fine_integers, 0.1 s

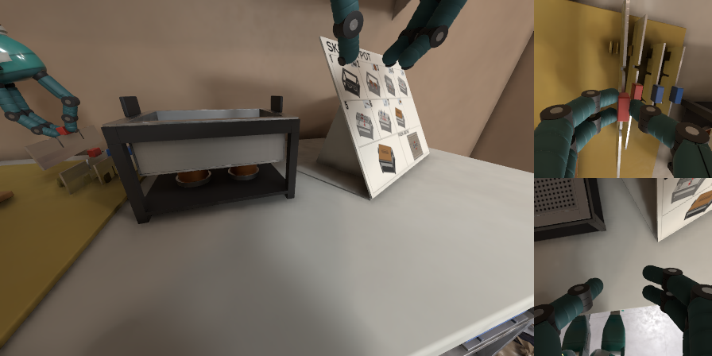R 375 -161 216, 20 0 -98, 0 -100 0, 40, tips 0 -29 145, 12 28 147, -12 28 147. L 635 324 113, 13 -22 -97, 13 -96 24, 7, tips 0 12 144, 12 -12 146, -12 -12 147. Base. Camera 191 -17 175, 89 -17 -43, -19 -98 0
37548,-16052,21561,31255,30,3116,3989,0,-2909,14501,1152,2792,14657,-1152,2787,14675,63451,32414,11258,28931,2198,1713,741,0,1245,14446,1152,-1192,14637,-1152,-1219,14693,0,0,0

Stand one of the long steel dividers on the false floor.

37503,-16040,21574,31255,29,3117,3978,0,-2920,14498,1151,2761,14649,-1152,2798,14669,63212,31503,14985,28792,4398,1843,0,0,118,13952,1152,-341,14300,-1152,-196,14293,1,24,2
